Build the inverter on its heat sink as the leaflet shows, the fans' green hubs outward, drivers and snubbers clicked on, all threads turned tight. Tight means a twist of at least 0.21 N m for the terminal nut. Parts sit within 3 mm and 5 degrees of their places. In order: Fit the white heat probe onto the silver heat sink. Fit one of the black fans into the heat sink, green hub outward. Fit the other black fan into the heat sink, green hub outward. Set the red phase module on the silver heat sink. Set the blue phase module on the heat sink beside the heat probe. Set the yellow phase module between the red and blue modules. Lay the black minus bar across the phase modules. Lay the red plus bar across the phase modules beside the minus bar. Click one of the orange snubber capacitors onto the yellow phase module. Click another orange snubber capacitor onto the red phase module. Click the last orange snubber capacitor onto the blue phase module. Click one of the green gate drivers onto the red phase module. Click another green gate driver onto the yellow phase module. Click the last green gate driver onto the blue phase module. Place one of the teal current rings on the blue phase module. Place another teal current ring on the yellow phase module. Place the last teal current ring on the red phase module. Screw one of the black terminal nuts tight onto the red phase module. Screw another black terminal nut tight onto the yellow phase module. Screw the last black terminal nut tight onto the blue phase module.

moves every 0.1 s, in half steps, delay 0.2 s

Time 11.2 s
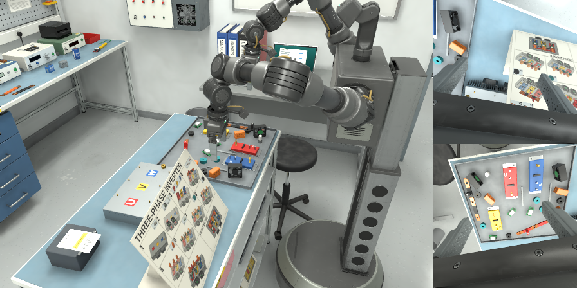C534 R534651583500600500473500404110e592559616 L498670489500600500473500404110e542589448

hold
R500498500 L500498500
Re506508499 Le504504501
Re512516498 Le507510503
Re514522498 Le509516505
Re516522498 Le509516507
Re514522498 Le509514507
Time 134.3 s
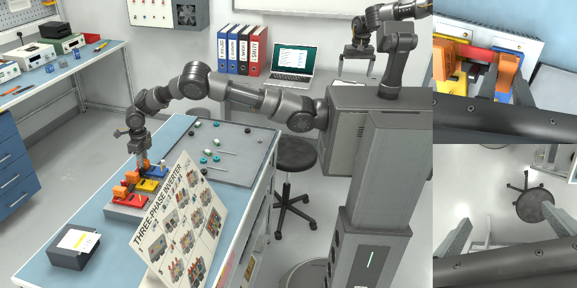C534 R646651596500600500401500510110e687565541 L420712528499600500530500596023e481615511

hold
hold
L502494500
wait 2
L502498500498500500512
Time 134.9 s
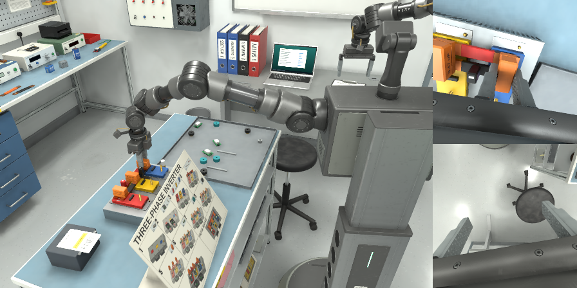C534 R645651596500600500401500510110e687565541 L420712528499600500529500596023e481614511

L502500502
hold
L502502500
hold
hold
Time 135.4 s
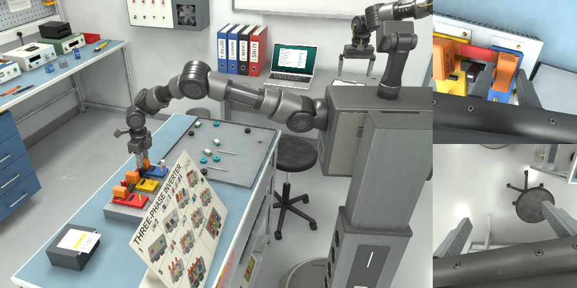C534 R646651596500600500401500510110e688565541 L420712528499600499529501596035e481614511

hold
hold
hold
L500478502
L505456503
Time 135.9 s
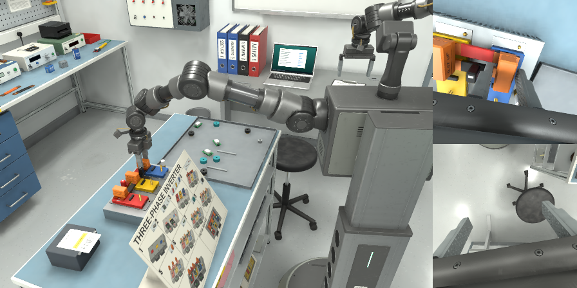C534 R645651596500600500401500510110e687565541 L420712528499600499529501596035e481614512

L516444510
L534452521502500500504
L563472541
L586496560
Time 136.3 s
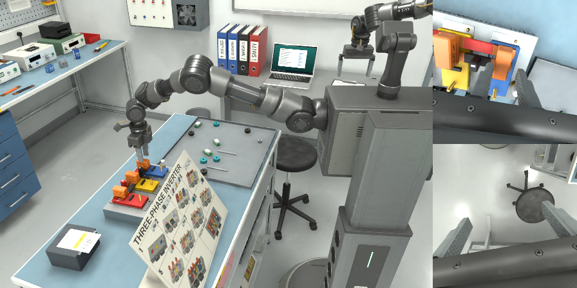C534 R645651596500600500401500510110e687565541 L422704530499600499529501596035e483609511

L599516570
L604530573500496498500
L604540573500482498500
L604544572500464500500
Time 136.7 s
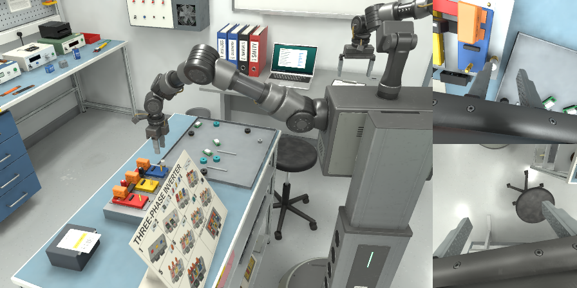C534 R645651596500600500401500510110e687565541 L439704542499600500529501596039e487601510

L597540568500442500500
L590536563500426498500
L585536558500418498500
L583536556500418500500
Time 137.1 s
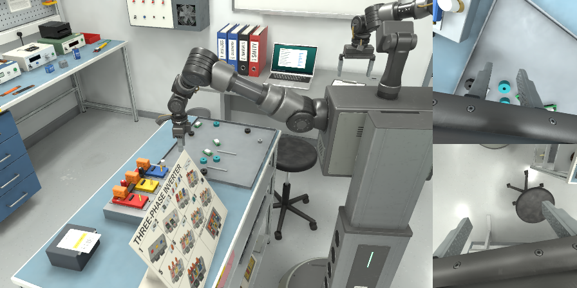C534 R645651596500600500401500510110e687565541 L460712556499600499499501600039e485603512

L579534555500422500500
L575532554500432500500
L561526542500450500500e488546530
L545518530500466500500
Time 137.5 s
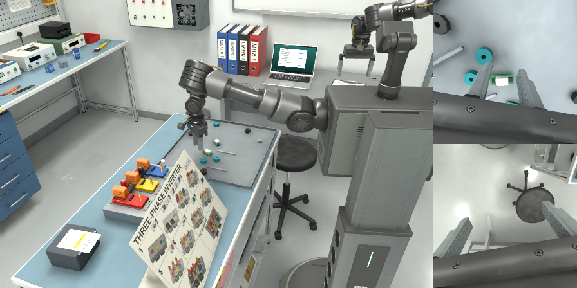C534 R645651596500600500401500510110e687565541 L476720568500600499446501584039e481614516

L525508517502482500500
hold
hold
hold
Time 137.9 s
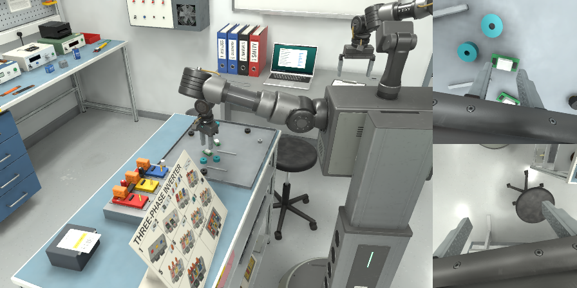C534 R645651596500600500401500510110e687565541 L484723573500600499429500571039e479622521

hold
L500514500
L502528500
L502534498498498500500
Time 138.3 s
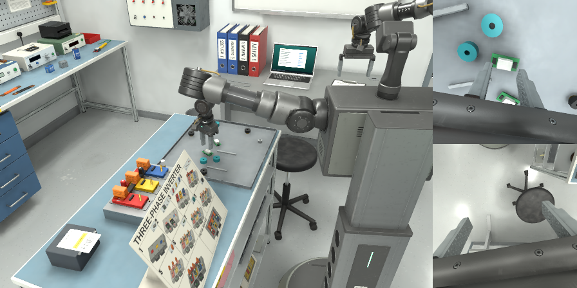C534 R645651596500600500401500510110e687565541 L484723573500600500430500571039e479622521

L500530500500498500461
L500520500
L500508500500500500500
hold
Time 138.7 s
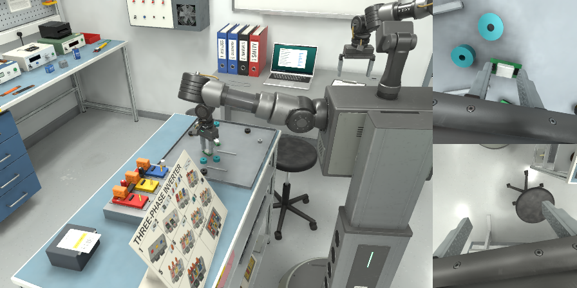C534 R645651596500600500401500510110e687565541 L484729573500600499429500570039e478627522

hold
hold
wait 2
L497476494500502500500
L490452485500508500500
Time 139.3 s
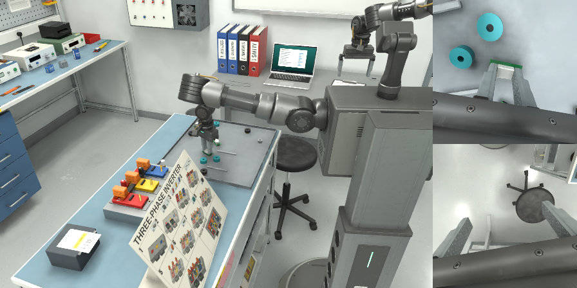C534 R645651596500600500401500510110e687565541 L484730573500600499429501570025e478628522

L472442460500520500500
L453446432500536500500
L436452410500552500500
L424454400500566498500
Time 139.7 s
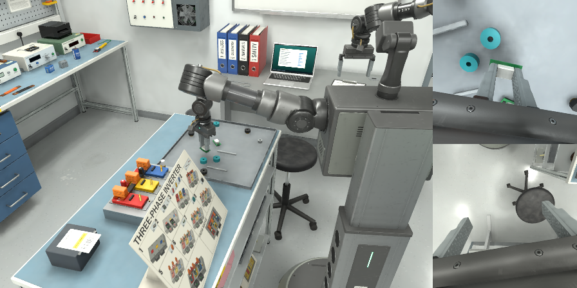C534 R646651596500600500401500510110e687565541 L479720566500600499440501580025e481614516

L419456393500574498500
L419458393500576500500
L422458394500576502500
L422458394500572502500
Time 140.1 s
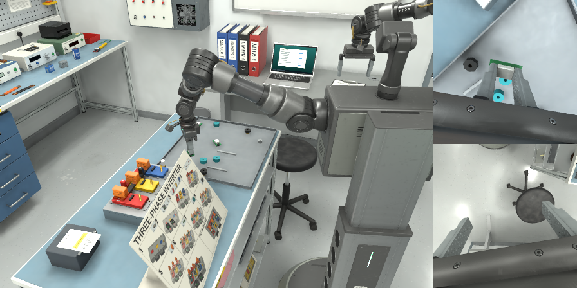C534 R645651596500600500401500510110e688565541 L465712547500600499478501598025e486602507

L421458392500558500500
L421462390498542500500
L419474391498524502500
L417486391500510502500
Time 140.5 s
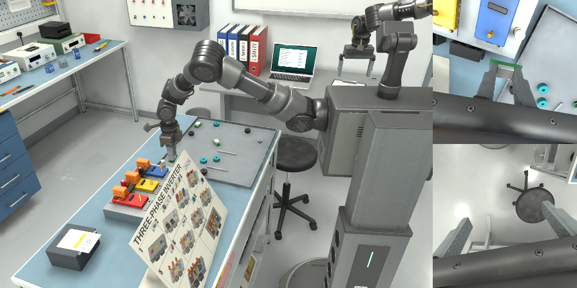C534 R646651596500600500401500510110e688565541 L447703523500600499526501597025e492593497

L417494389
L417500389
L421504392
L427508402
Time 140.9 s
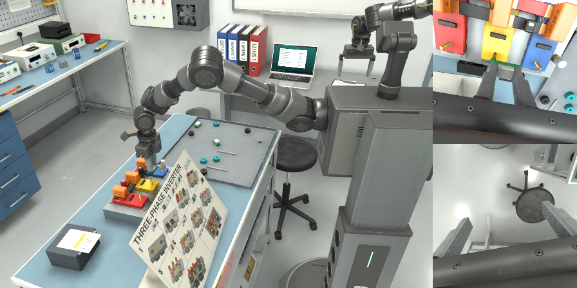C534 R645651596500600500401500510110e688565541 L432701503500600500530500595025e491596493

L442508422
L460510445
L480506473
L495502491498500500500
